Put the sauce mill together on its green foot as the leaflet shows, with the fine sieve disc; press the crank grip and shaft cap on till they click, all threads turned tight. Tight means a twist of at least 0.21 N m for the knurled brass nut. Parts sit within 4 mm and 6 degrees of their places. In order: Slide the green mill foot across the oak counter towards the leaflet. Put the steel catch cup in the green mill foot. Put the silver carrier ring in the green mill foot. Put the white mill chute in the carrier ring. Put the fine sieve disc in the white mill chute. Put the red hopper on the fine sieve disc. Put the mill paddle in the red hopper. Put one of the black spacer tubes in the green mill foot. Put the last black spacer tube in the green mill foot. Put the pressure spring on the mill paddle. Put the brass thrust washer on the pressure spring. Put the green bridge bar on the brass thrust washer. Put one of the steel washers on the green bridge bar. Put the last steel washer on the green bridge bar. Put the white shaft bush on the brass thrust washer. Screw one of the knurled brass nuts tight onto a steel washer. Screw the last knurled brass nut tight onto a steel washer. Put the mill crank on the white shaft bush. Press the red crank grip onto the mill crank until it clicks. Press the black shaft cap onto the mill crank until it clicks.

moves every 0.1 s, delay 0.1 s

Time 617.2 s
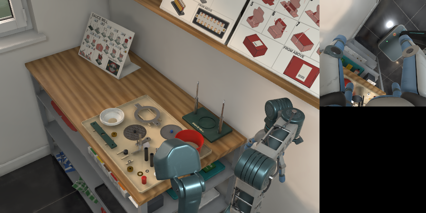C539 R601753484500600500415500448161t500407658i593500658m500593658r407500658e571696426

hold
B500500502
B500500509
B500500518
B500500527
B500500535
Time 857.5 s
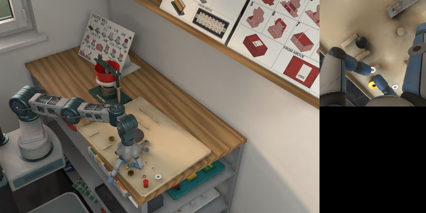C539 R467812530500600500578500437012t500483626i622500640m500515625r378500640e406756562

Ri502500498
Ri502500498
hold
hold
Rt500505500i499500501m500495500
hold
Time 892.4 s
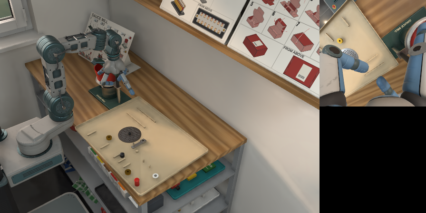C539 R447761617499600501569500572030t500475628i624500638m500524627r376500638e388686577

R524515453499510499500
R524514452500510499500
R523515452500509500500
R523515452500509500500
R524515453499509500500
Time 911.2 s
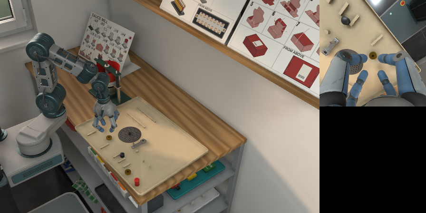C539 R438792575502600501433501575044t500469657i531500657m500532658r469500658e378686582

R499514500
R499508500
hold
hold
hold
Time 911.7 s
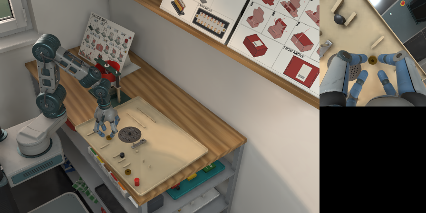C539 R438799575501600500433501575044t500469657i531500657m500532658r469500658e383687581

R501508501500500501500t500501500i499500500m500499500r501500500
R501516501500500502500t500503499i495500498m500494498r506500498
R501519501t500503500i496500500m500496500r503500500
R501517501t500503499i495500498m500495498r505500498
R500513501t500501501i499500501m500500501r500500501e509505503
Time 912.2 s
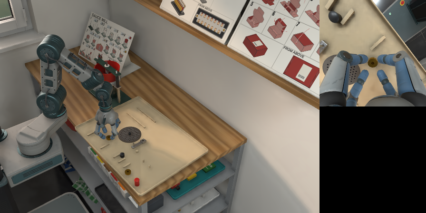C539 R438804576499600500433500575038t500471657i528500657m500528657r472500657e388687581

R500508500t500503500i496500499m500495499r505500499
R499504500t500499501i502500501m500502501r498500501
Rt500499500i501500501m500501501r499500501
Rt500499500
hold
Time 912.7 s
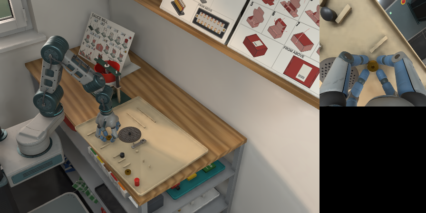C539 R439808576499600500433500575036t500472657i527500657m500527657r474500657e391689581

Rt500505500i495500500m500495500r505500500
Rm500494500
Rt500505500i495500500m500494500r506500500
Rt500505500i495500500m500494500r506500500
Rt500505500i495500500m500494500r506500500
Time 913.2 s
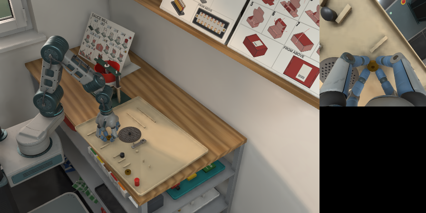C539 R438808576500600500433500575028t500477657i523500658m500523658r477500658e391689581

Rt500502499i497500498m500496498r504500498
Rt500505497i491500495m500490495r509500495
Rt500508495i485500492m500485492r515500492
Rt500509496i484500493m500484492r516500492
Rt500509496i485500493
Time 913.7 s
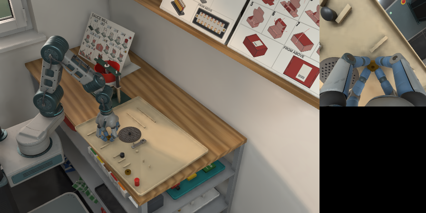C539 R438808576500600500433500575023t500479657i521500657m500521658r479500657e391689581

hold
Ri486500493
Rt500508496
R500499500
R500495500
R500490500
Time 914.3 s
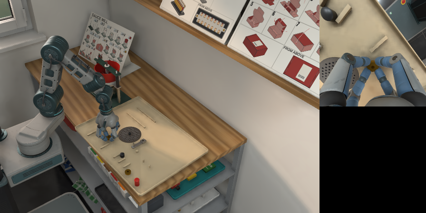C539 R438808576500600500433500575023t500479656i521500657m500521658r480500657e391689581

R500484504499499500500
R501479511499497500500
R502471523500492500500
R503465534500488501500
R503463540500486501500
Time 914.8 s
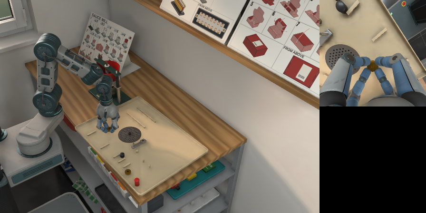C539 R439796583500600499428501569023t500479656i521500657m500521658r480500657e383687584

R503464541500486500500
R504464541501485500500
R504463541501485501500
R504463541500485501500
R504464541500486501500
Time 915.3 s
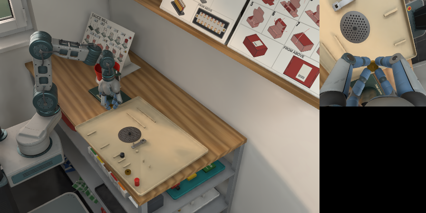C539 R441776604500600499412500548023t500479656i521500657m500521658r480500657e376687587

R504464541501486500500
R504464541501486500500
R504464541500485501500
R504466539500486501500
R504475529501490500500
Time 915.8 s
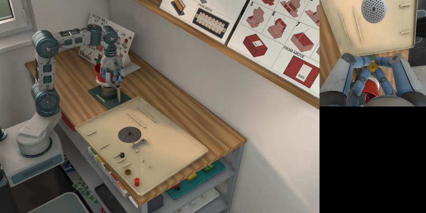C539 R442757626500600499403500523023t500479656i521500657m500521658r480500657e379687591

R502485517501494500500
R502491510500496500500
R502492509500496500500
R502491510500496500500
R501490511500497500500
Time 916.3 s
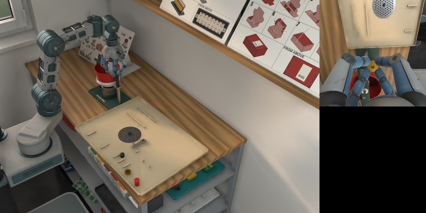C539 R444750635500600499401500512023t500479656i521500657m500521658r480500657e383688595

R502490512500497500500e514501499
R503491512500496500500e523500488
R504492513501495501500e534499477
R502492512500495501500e534501478
R500489512500495500500e524503492
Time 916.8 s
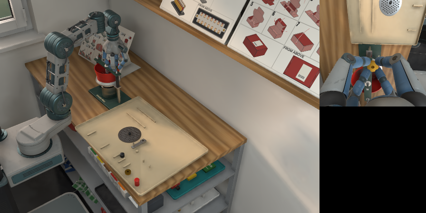C539 R444746641500600499400500505023t500479656i521500657m500521658r480500657e393688591

R501489514500495499500e512504507
R501494515500495499500e506504513
R501505510500497500500e502502509
R502514505e514503497
R500517501e531506487
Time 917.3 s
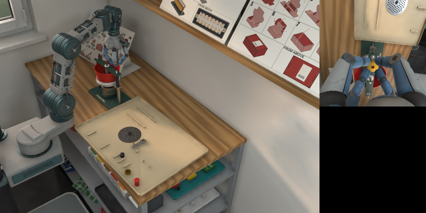C539 R445744647500600499400500498023t500479656i521500657m500521658r480500657e401690592

R501516498e535509486
R499515496
R497510498
hold
hold
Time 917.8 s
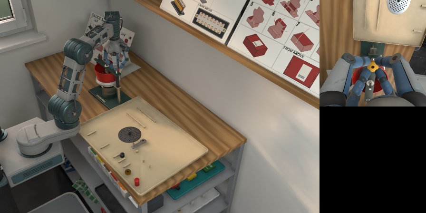C539 R445750647501600499400501498023t500479656i521500657m500521658r480500657e414694587

hold
Rt500507497m500484492
hold
R500502500
R499504500
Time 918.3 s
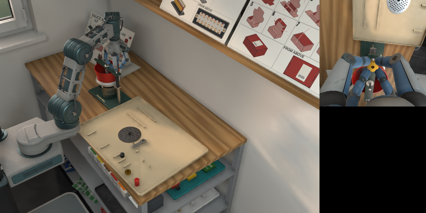C539 R445750647500600499400500498023t500479656i521500657m500520657r480500657e414694587

R499505500
R499505500
R499505500
R500505500
R500505500
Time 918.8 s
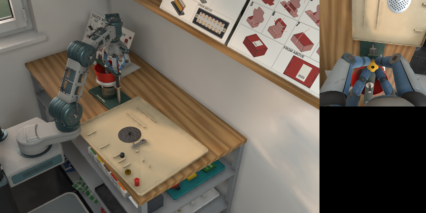C539 R444752647500600499400500498023t500479656i521500657m500520657r480500657e417696586

R500505500
R500505500
R500505500
R500504500
hold
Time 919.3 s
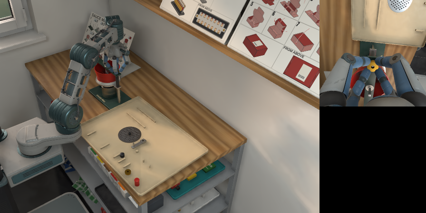C539 R444755647500600499400500498023t500479657i521500657m500520657r480500657e420699586

hold
R500500500500522500500
R500500500500546500500t500512495i480500490m500478488r522500488
R500500500500556500500t500513494i478500488m500477486r523500486
R500500500500556500500m500476486r524500486
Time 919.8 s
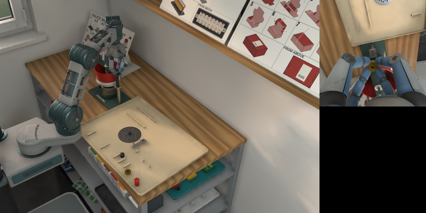C539 R444755647500600499408500539022t500479657i521500657m500520657r480500657e420699585

R499500500500556500500
R499500500500556500500
R499500500499556499500
R499500500499556499500
R499500500500556500500
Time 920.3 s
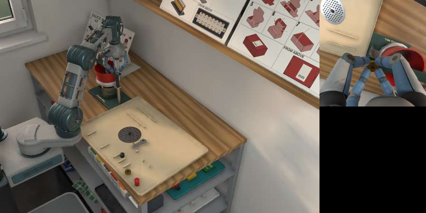C539 R445755647500600499487501599022t500479656i521500657m500520657r480500657e417699582

R499500500500555500500e493497498
R499500500500555500500
R499500500500556500500e495502504
R499500500500556500500
R499500500500556500500
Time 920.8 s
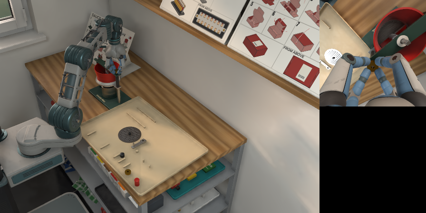C539 R445755647500600499578501562022t500479656i520500657m500520657r480500657e414698583

R499500501500556500500
R499500501500556499500e495496504
R499500501500555499500
R499500501500555499500
R499500501500556500500
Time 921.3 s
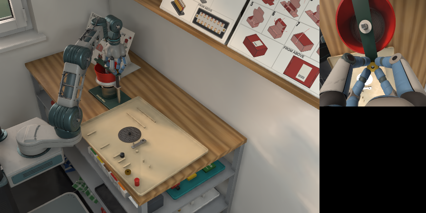C539 R445755647500600500594500465022t500479656i521500657m500520657r480500657e413699585

R499500501499556500500
R499500501499556500500
R499500501499556499500
R499500501500556499500
R499501501500556499500
